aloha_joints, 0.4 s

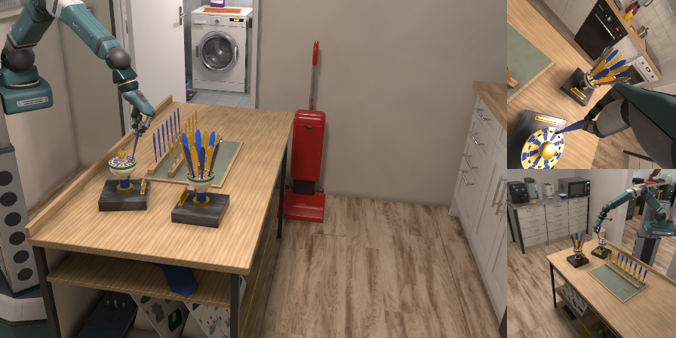R joints 74 40 80 35 -19, 243 -607 269, -24 13 -96, 51 -83 -24, 0, tips 15 39 124, 16 53 126, 6 45 63. Torso joints 730. Base. Camera -400 -1989 882, 57 69 -45, 78 -62 3
[1.283, 0.704, 1.405, 0.610, -0.325, 0.00, 0.015, 0.039, 0.124, 0.016, 0.053, 0.126, 0.006, 0.045, 0.063, 0.730, 0.000, 0.000, 0.000]

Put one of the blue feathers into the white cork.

[1.283, 0.704, 1.404, 0.610, -0.325, 0.07, 0.015, 0.031, 0.124, 0.015, 0.062, 0.125, 0.007, 0.043, 0.067, 0.730, 0.000, 0.000, 0.000]
